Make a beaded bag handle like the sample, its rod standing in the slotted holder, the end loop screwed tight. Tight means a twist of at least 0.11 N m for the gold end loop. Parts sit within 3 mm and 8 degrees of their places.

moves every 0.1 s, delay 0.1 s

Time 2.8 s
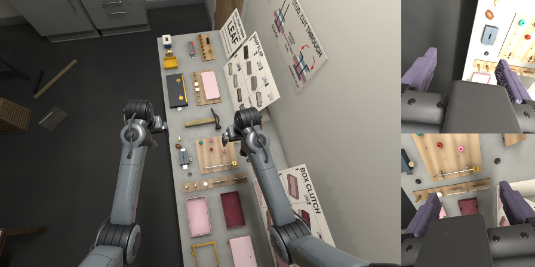C568 R533698322500600500599500517094e558652235 L449690324500600500598500517094e443646235

hold
R499501495500503500500 L495502495
R497504487500508500500 L487504486
R494507477499513500500 L479508476
R493508472499516500500 L473511470
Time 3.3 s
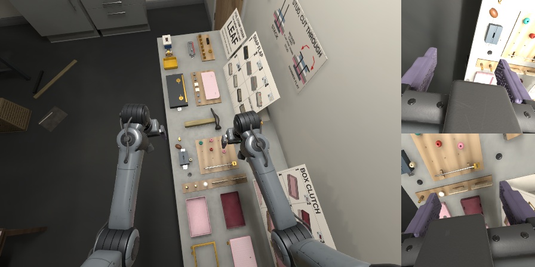C568 R531700315500600499600500502094e560653231 L442692317500600500599500517094e441649229

R493509470499518500500 L469511467
R492509469499518500500 L468511466
R492508469499518500500 L469511467
R493508469499518500500 L469511467
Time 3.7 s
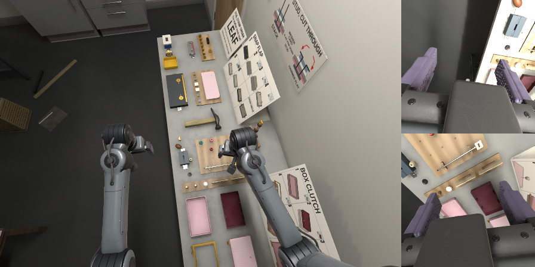C568 R528704301500600498597500474094e564653221 L428697302500600500599500517094e440652214

R493509469499518500500 L474510472
R492509469499519501500 L481507479
R492509470500518501500 L489504489
R492509470500518500500 L496502496
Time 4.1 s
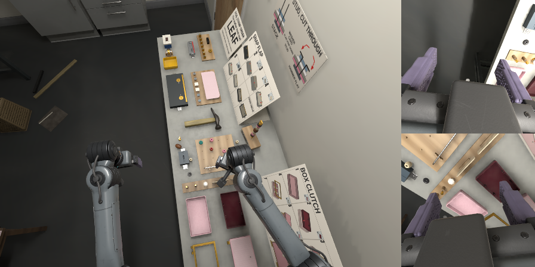C568 R524708287498600498585500448094e569652212 L421700294500600500598500517094e440653206

R492508470499518500500
R492508469499518501500
R492509469499518501500
R493509469499518500500
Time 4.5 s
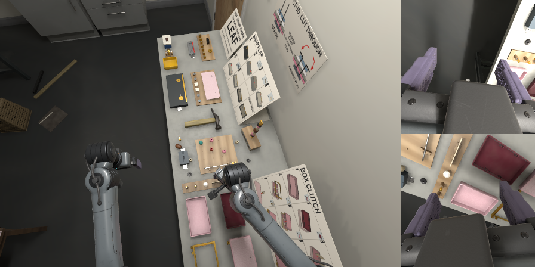C568 R521711275497600497569500428094e574651204 L421700294500600500598500517094e440653206

R492509470500518500500
R492509470500518501500
R493507474499516501500
R495505480499512501500
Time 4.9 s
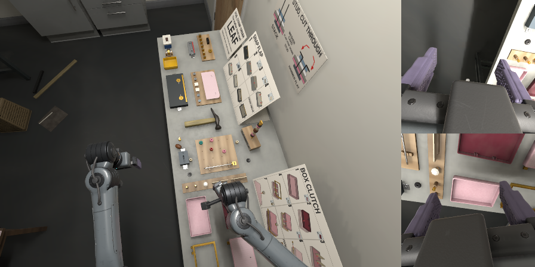C568 R518715262496600497547500412094e578649199 L421700294500600500598500517094e440653206

R497503489500507500500
hold
hold
R500500500
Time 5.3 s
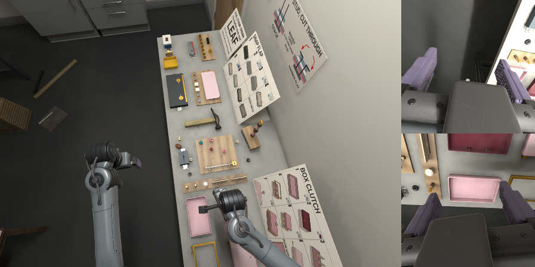C568 R517716259495600498542500409094e579648198 L421700294500600500598500517094e440653206

hold
B502502499
B509507495
B517514490
L498498502 B526521486
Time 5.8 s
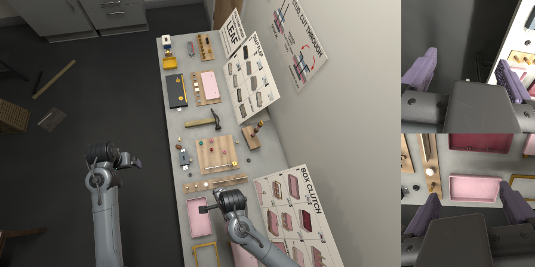C568 R518716259495600498542500409094e580648197 L421700294500600500598500517094e441653204

B533527482
B539531478
B544535475
B548538473
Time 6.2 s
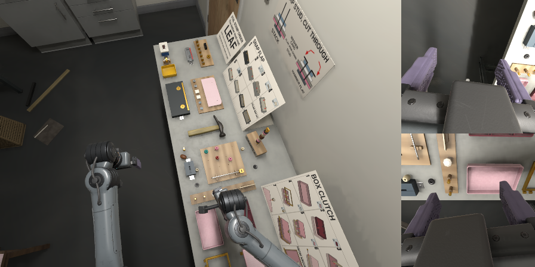C568 R517716259495600498542500409094e581648196 L421700294500600500598500517094e443653203

B550539472
B550540472
B550540472
B548538473
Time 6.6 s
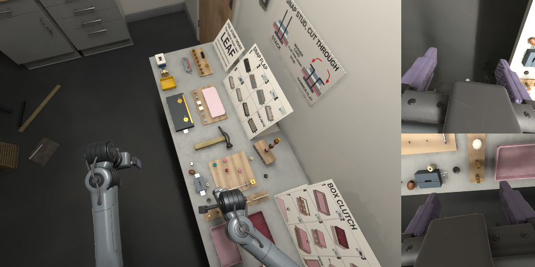C568 R517716259495600498542500409094e579648197 L421700294500600500598500517094e440653206

B544534475
B539530478
B532526482
B525521486
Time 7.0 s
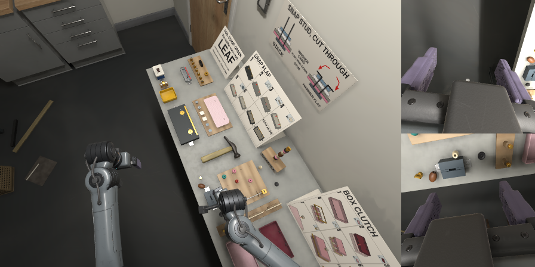C568 R517716259495600498542500409094e580648197 L421700294500600500598500517094e441653204

B517514490
B508507494
hold
hold
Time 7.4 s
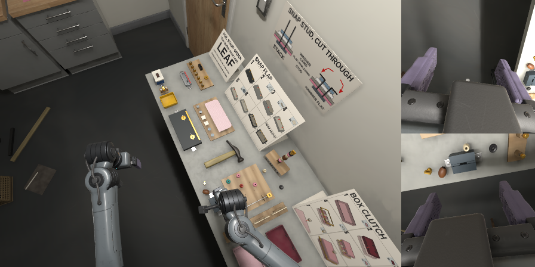C568 R517716259495600498542500409094e579648198 L421700294500600500598500517094e440653206

hold
hold
hold
hold
R512509501502500496460
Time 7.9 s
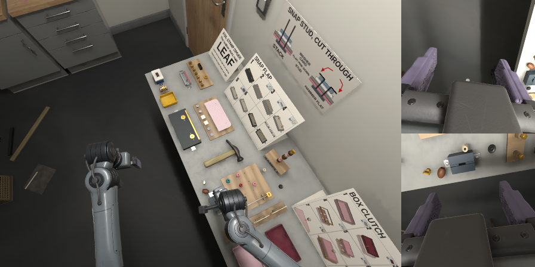C568 R517716259495600498542500409094e579648197 L421700294500600500598500517094e440653206

R525520502504500491460
R536528503506500487460
R542532503507500485500
R546534503507500484500
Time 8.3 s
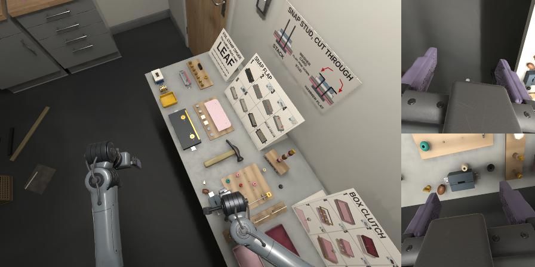C568 R530726260511599505542500409086e590647207 L421700294500600500598500517094e440653206

R546534502507499484462
R545533502508499484500
R543531503508500484500
R535525503506500487500
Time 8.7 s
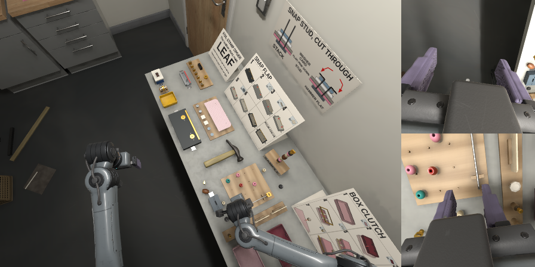C568 R552742261538591518543500410041e593647217 L421700294500600500598500517094e440653206

R524517502504500491500
R512509500
hold
R500500500500500500500
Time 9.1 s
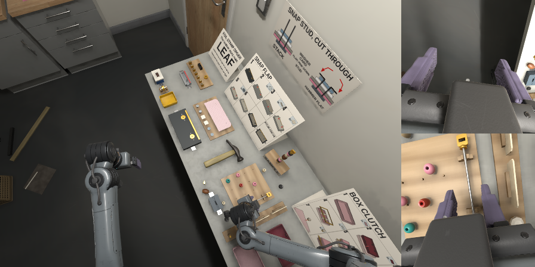C568 R559747262545587521543500410041e591648218 L421700294500600500598500517094e440653206

hold
R500501500
R500509500
R500517500
R500519499
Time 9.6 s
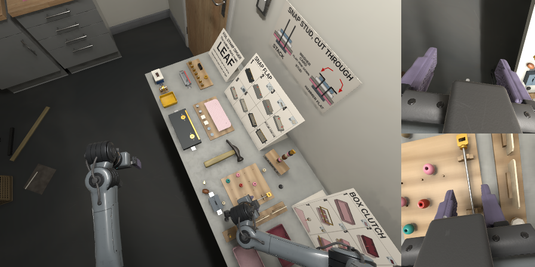C568 R559751262545587521542500409041e589649217 L421700294500600500598500517094e440653206

R501518500500501500500e491503498
R503515501
R503511502
R501506500
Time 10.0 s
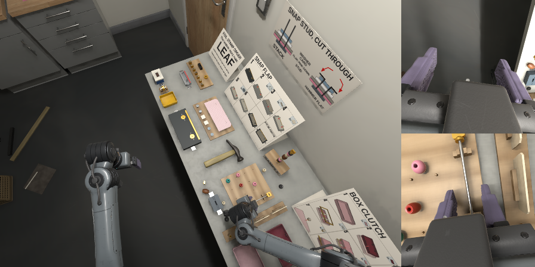C568 R560758262546586521542500409041e585650216 L421700294500600500598500517094e440653206

hold
hold
R501499501500500500460
hold
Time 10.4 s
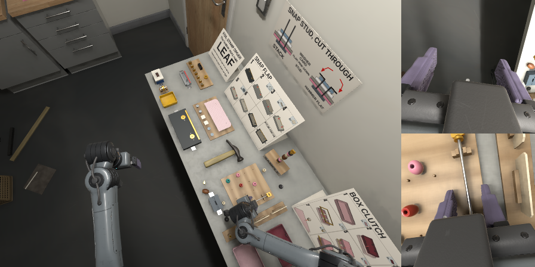C568 R560758262545587521542500409041e585650216 L421700294500600500598500517094e440653206

R500500500
hold
hold
hold
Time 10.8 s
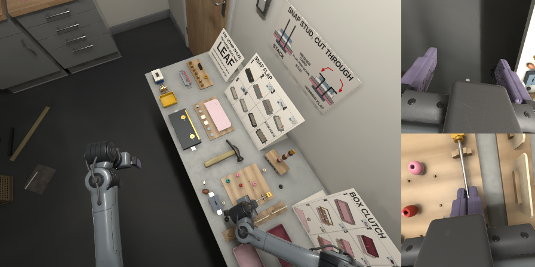C568 R560758262545587521542500409004e585650216 L421700294500600500598500517094e440653206

hold
hold
Re505499505
Re512497515
Re516495521
